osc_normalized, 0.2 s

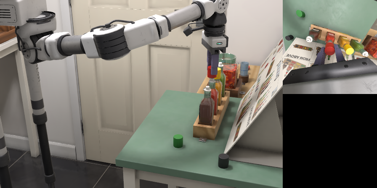R 825 65 205, 0 0 -100, -37 93 0, 30. Base. Camera 892 -1272 712, -21 89 -41, 98 22 -3

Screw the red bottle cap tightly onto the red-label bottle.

[0.008, 0.006, -0.029, 0.001, -0.004, 0.042, 1.00, 0.000, 0.000, 0.000]
